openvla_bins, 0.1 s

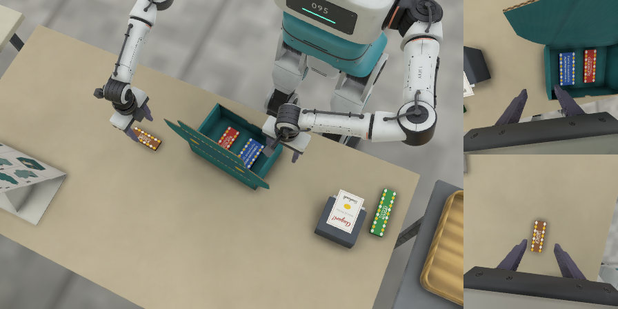R -294 -87 1562, 8 34 94, 50 -83 25, 72. L 155 -8 1456, 4 33 94, -87 -46 19, 72. Base. Camera 2275, -7 -35 -94

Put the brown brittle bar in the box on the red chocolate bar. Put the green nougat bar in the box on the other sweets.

128 128 128 128 128 128 143 145 136 126 128 127 127 144 128 128 128
